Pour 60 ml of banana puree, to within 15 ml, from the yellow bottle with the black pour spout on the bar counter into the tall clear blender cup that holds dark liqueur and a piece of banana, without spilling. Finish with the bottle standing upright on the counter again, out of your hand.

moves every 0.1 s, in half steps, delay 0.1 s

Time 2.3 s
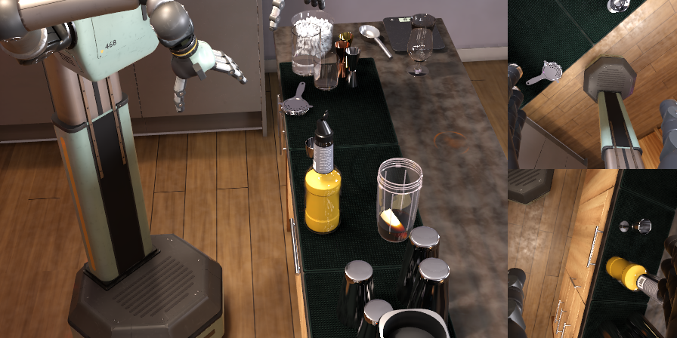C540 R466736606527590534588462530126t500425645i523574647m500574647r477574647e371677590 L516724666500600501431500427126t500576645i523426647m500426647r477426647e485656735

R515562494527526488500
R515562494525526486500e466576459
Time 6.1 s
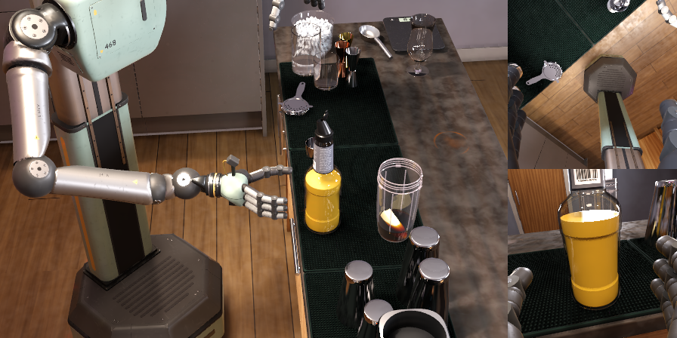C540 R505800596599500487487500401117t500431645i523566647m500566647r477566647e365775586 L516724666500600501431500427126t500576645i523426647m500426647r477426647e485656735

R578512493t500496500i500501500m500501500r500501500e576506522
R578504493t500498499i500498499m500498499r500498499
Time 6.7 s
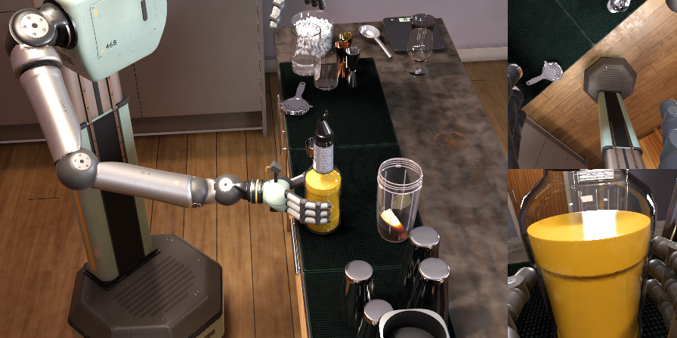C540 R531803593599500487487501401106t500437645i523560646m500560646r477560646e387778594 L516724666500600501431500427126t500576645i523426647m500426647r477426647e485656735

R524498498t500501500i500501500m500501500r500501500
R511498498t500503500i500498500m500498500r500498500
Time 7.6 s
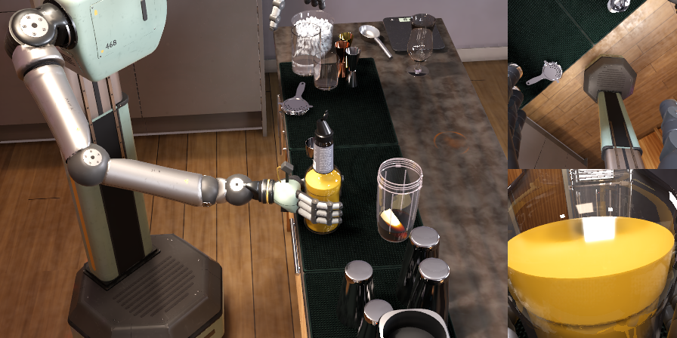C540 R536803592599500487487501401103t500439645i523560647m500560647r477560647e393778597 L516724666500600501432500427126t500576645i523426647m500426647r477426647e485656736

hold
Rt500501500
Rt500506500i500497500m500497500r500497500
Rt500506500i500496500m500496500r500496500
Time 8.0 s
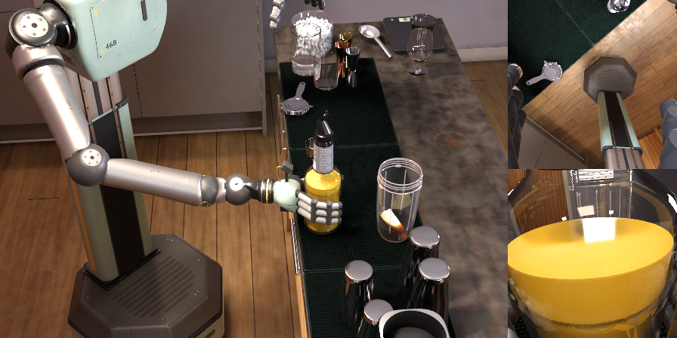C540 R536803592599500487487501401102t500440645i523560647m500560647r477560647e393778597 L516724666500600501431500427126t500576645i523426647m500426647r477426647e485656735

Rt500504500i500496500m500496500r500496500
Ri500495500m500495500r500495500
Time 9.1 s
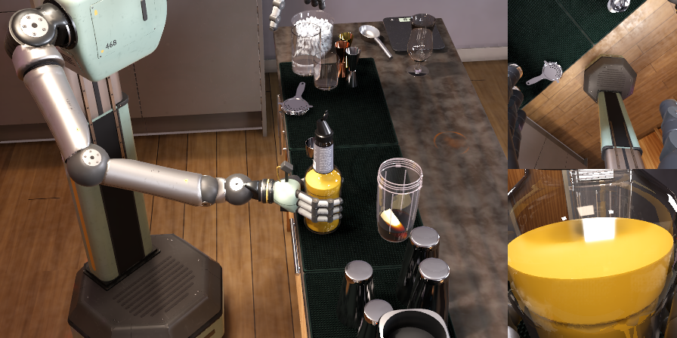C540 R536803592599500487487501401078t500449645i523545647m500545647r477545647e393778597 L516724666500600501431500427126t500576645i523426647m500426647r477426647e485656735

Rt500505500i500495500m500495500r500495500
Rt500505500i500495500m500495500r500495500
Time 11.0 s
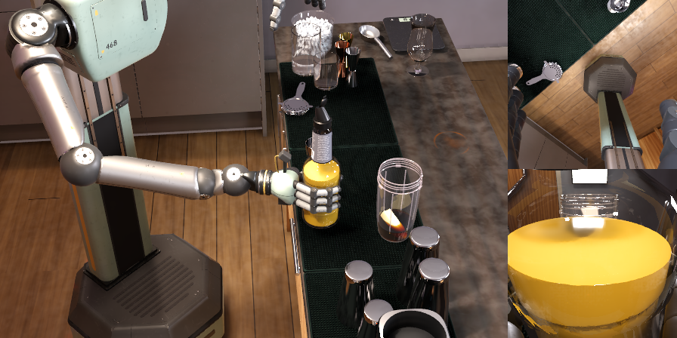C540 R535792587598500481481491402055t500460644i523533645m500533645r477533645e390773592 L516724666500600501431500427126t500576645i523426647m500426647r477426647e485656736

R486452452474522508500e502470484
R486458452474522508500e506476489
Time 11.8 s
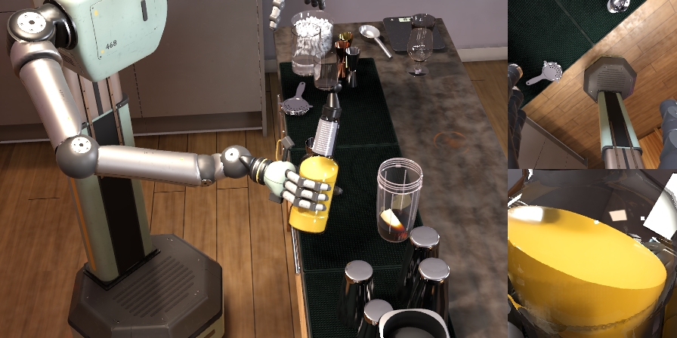C540 R528777564585500447452454425055t500460644i523533645m500533645r477533645e391763587 L516724666500600501431500427126t500576645i523426647m500426647r477426647e485656736

R489474462482528514500e531484508
R490476467484526515500e533482510
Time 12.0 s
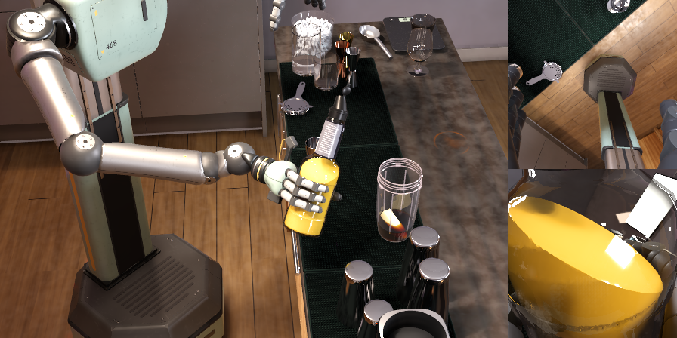C540 R527775559578500438448446434055t500460644i523533645m500533645r477533645e393761587 L516724666500600501431500427126t500576645i523426647m500426647r477426647e485656736

R490480470482526517500e536482512
R490480473484526518500e539484514
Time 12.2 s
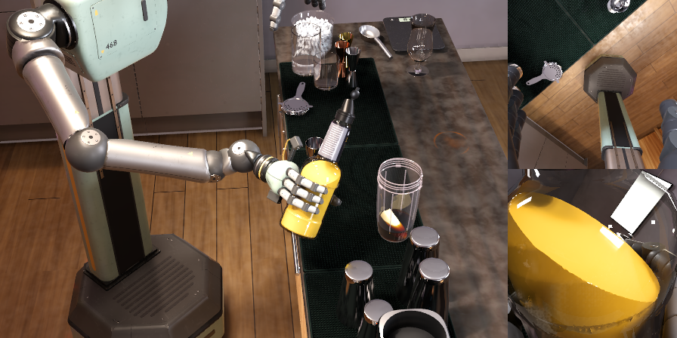C540 R526774556574500432445441441055t500460644i523533645m500533645r477533645e396759588 L516724666500600501432500427126t500576645i523426647m500426647r477426647e485656736

R492482477484526521500e540484517
R493482482484526521500e542482521
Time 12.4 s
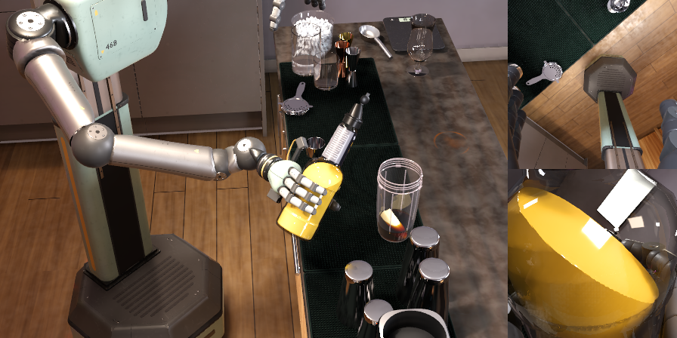C540 R525772552565500424444432453055t500460644i523533645m500533645r477533645e400757589 L516724666500600501431500427126t500576645i523426647m500426647r477426647e485656736

R495484486485524524500e539484522
R494486491485522526500e534486521
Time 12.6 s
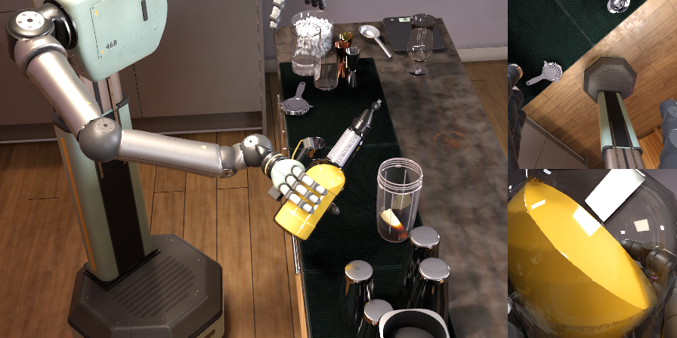C540 R525771550559499419444427460055t500460644i523533645m500533645r477533645e404755591 L516724666500600501431500427126t500576645i523426647m500426647r477426647e485656736

R495486494485520526500e534486521
R495488496484514528500e525488516
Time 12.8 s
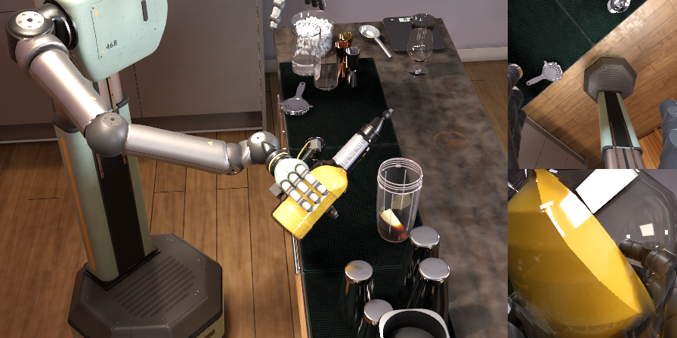C540 R524771548552500414449420469055t500460644i523533645m500533645r477533645e408753593 L516724666500600501431500427126t500576645i523426647m500426647r477426647e485656736

R496490499484510531500e517488510
R494492501487506530500e509490504
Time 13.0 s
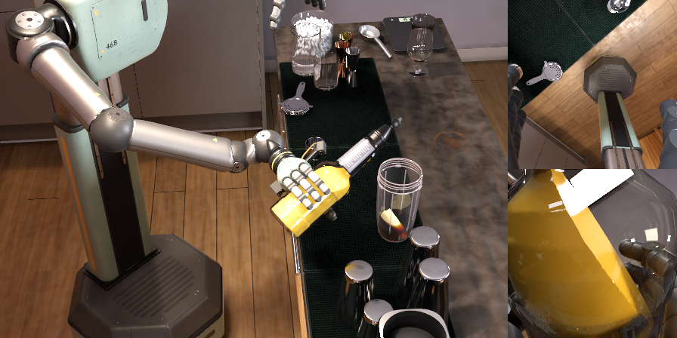C540 R524770548546499411458412479055t500460644i523533645m500533645r477533645e411751595 L516724666500600501431500427126t500576645i523426647m500426647r477426647e485656736

R496492505488500529500e504492498
R496492502490500527500e501492498
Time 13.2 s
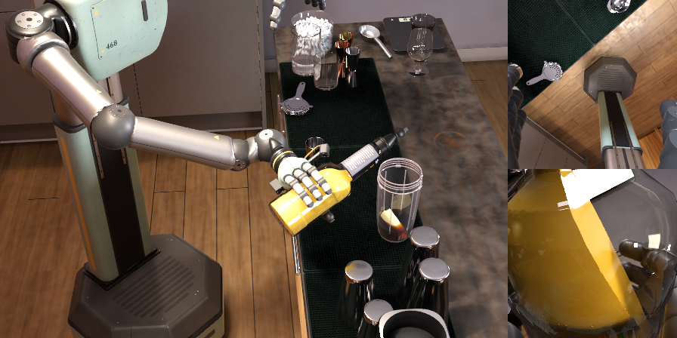C540 R524770548545499411468406485055t500460644i523533645m500533645r477533645e412750595 L516724666500600501431500427126t500576645i523426647m500426647r477426647e485656736

R496494502492500524500
R496494502495500516500
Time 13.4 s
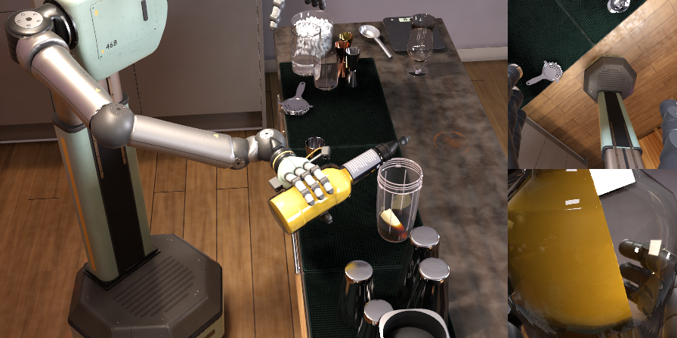C540 R524770548545500411477403489055t500460644i523533645m500533645r477533645e412748594 L516724666500600501431500427126t500576645i523426647m500426647r477426647e485656736

R496494502496500512500
R496492502497500510500
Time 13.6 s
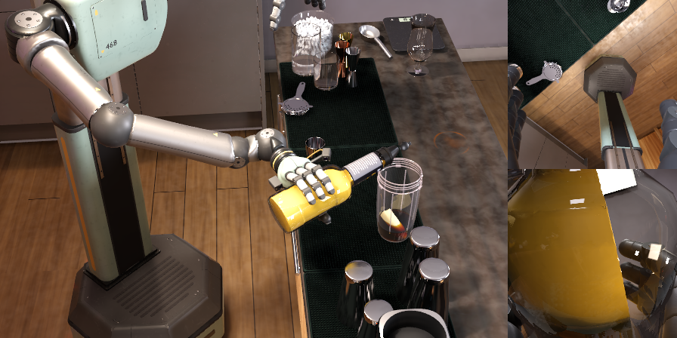C540 R524770548545500411483402491055t500460644i523533645m500533645r477533645e411748594 L516724666500600501431500427126t500576645i523426647m500426647r477426647e485656736

R496492502498500509500
hold
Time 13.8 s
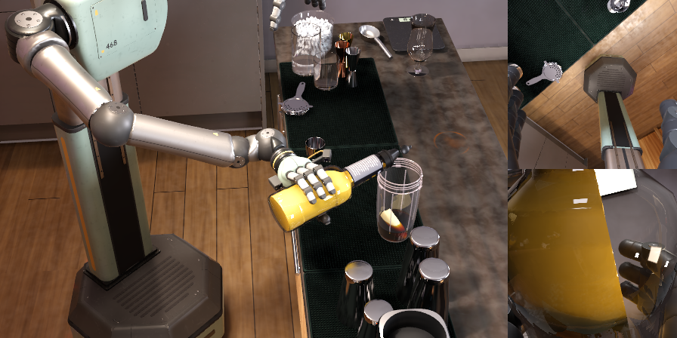C540 R524770548545500411486401493055t500460644i523533645m500533645r477533645e411747594 L516724666499600501431500427126t500576645i523426647m500426647r477426647e485656736

R496494502499500504500t500531492i500488498m500487498r500487498
hold
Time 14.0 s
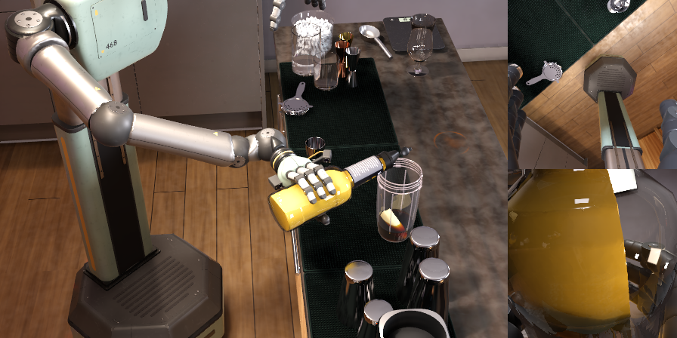C540 R524770548545500411488401494055t500460644i523533645m500533645r477533645e411747594 L516724666500600501431500427126t500576645i523426647m500426647r477426647e485656736

R495492504500500503500
hold
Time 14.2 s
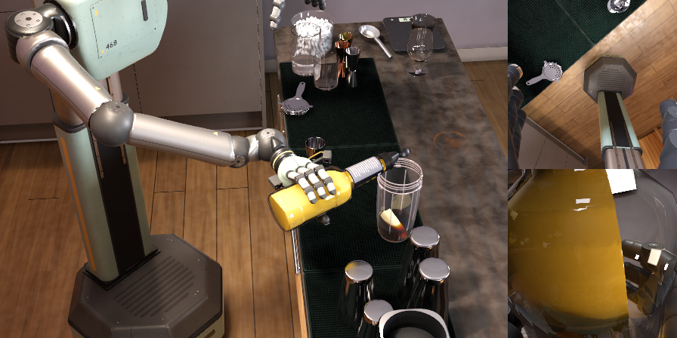C540 R524770548545500411489401495055t500460644i523533645m500533645r477533645e412747594 L516724666500600501431500427126t500576645i523426647m500426647r477426647e485656736

R496494502502500501500
hold
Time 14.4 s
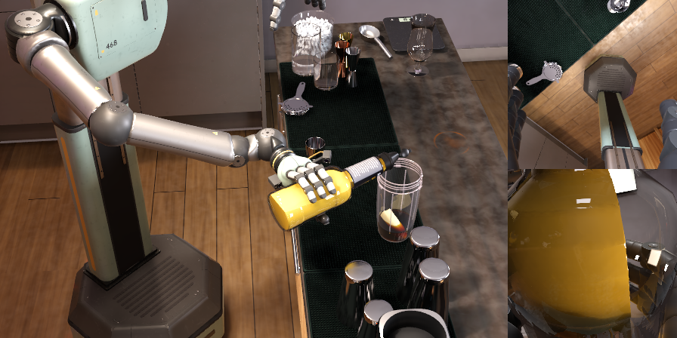C540 R524770548545500411490401495055t500460644i523533645m500533645r477533645e411746594 L516724666500600501431500427126t500576645i523426647m500426647r477426647e485656736

hold
hold
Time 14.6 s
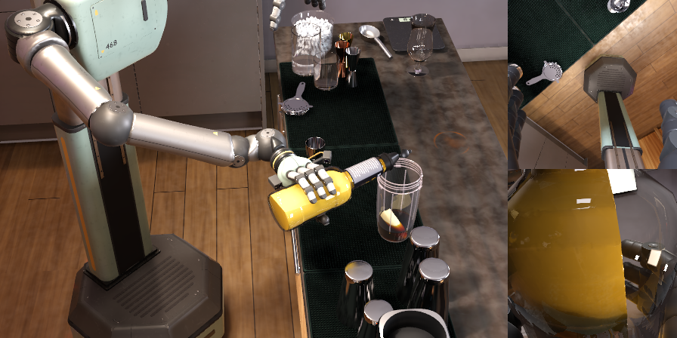C540 R524770548545500411490401495055t500460644i523533645m500533645r477533645e411747594 L516724666500600501431500427126t500576645i523426647m500426647r477426647e485656736

hold
hold
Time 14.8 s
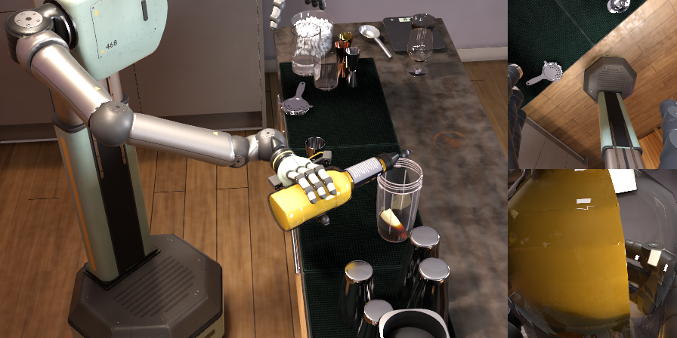C540 R524770548545500411490401495055t500460644i523533645m500533645r477533645e411747594 L516724666500600501431500427126t500576645i523426647m500426647r477426647e485656736

R495492504
R494490505
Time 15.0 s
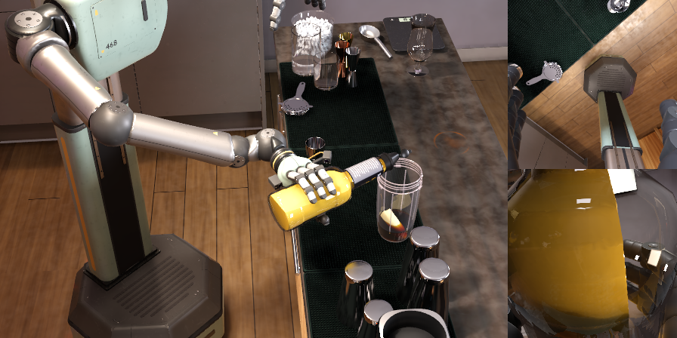C540 R524770548545500411490401495055t500460644i523533645m500533645r477533645e411747594 L516724666500600501431500427126t500576645i523426647m500426647r477426647e485656736

hold
hold
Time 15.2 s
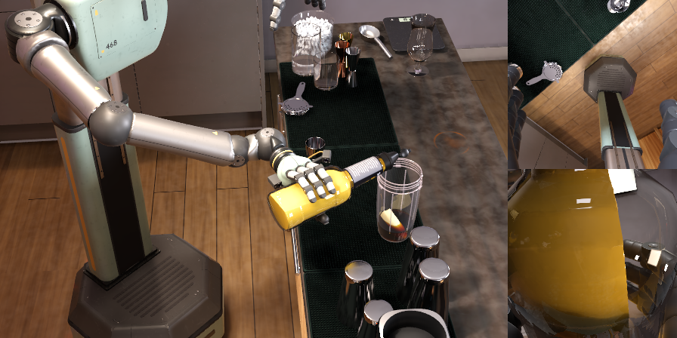C540 R524769548545500411490401495055t500460644i523533645m500533645r477533645e411746594 L516724666500600501431500427126t500576645i523426647m500426647r477426647e485656736

hold
R496494502500500503500
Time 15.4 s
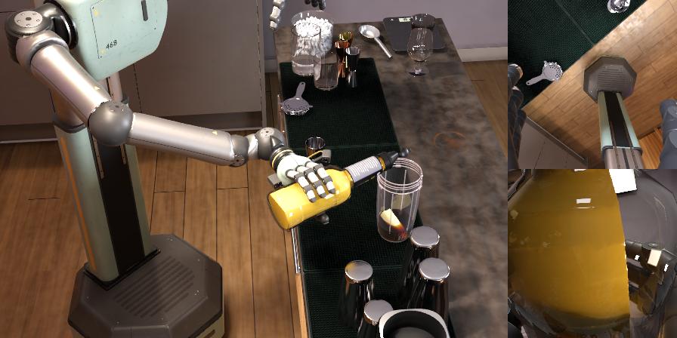C540 R524769548545500411490401495055t500460644i523533645m500533645r477533645e411746593 L516724666500600501431500427126t500576645i523426647m500426647r477426647e485656736

R495494504501500506500
R492492507500500507500
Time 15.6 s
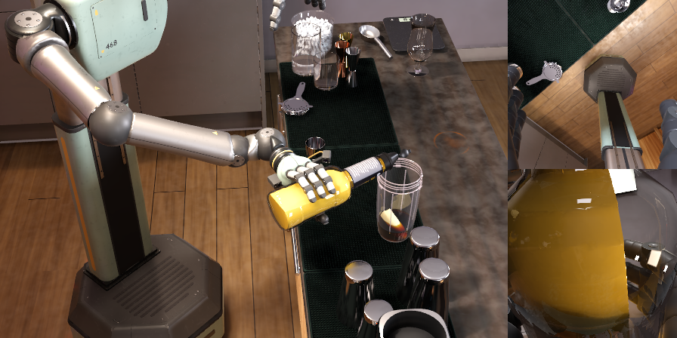C540 R524770548545500411491400495055t500460644i523533645m500533645r477533645e411746593 L516724666500600501431500427126t500576645i523426647m500426647r477426647e485656736

R491492508497500508500
R492492507497500508500
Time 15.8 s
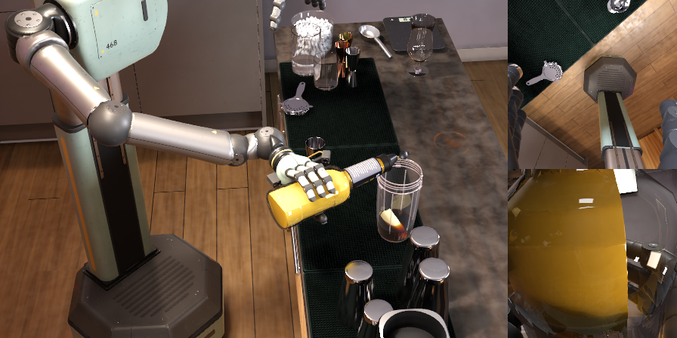C540 R523769549545500411494400497055t500460644i523533645m500533645r477533645e411746593 L516724666499600501431500427126t500576645i523426647m500426647r477426647e485656736

R494492505500500507500
R495492504499500504500
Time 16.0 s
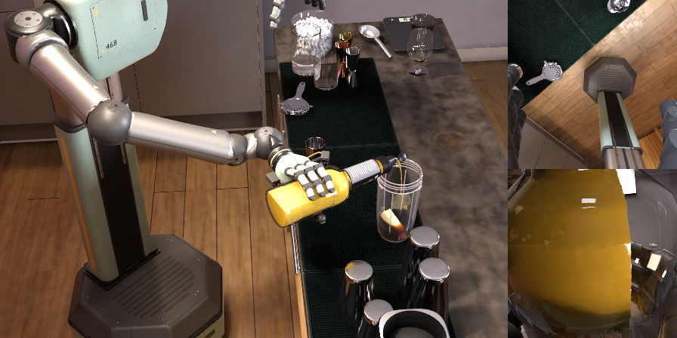C540 R523769549545500411497400498055t500460644i523533645m500533645r477533645e411745593 L516724666500600501431500427126t500576645i523426647m500426647r477426647e485656736

R496494502500500503500
hold
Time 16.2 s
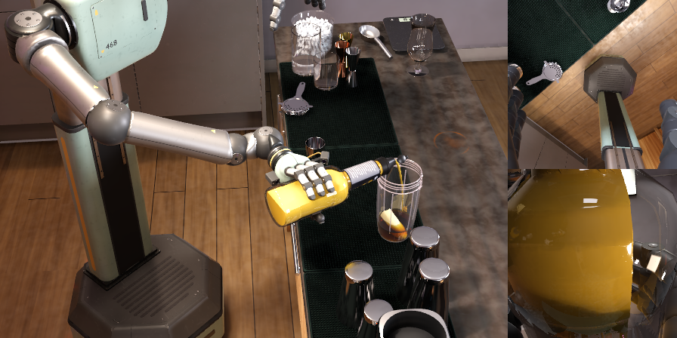C540 R523769549545500411499400499055t500460644i523533645m500533645r477533645e411745593 L516724666500600501431500427126t500576645i523426647m500426647r477426647e485656736

R496494502502500501500
hold
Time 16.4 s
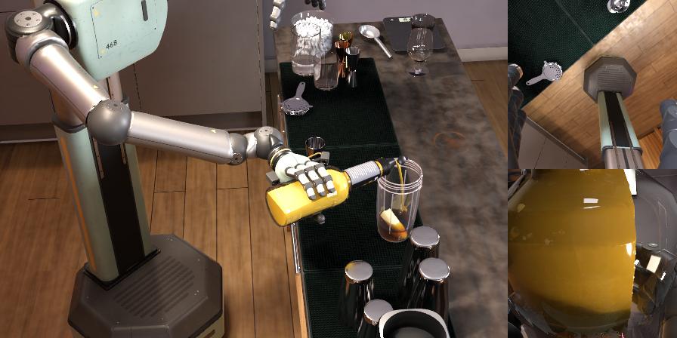C540 R523770549545500411499400499055t500460644i523533645m500533645r477533645e411745593 L516724666500600501431500427126t500576645i523426647m500426647r477426647e485656736

hold
hold
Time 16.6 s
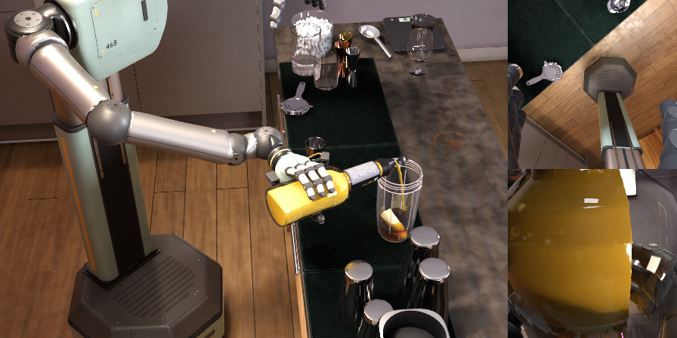C540 R523770549545500411500400500055t500460644i523533645m500533645r477533645e411745593 L516724666500600501431500427126t500576645i523426647m500426647r477426647e485656736

hold
hold
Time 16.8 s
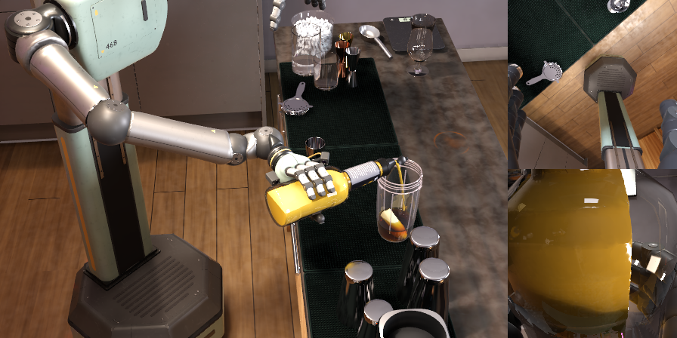C540 R523769549545500411500400500055t500460644i523533645m500533645r477533645e411745593 L516724666500600501431500427126t500576645i523426647m500426647r477426647e485656736

hold
hold
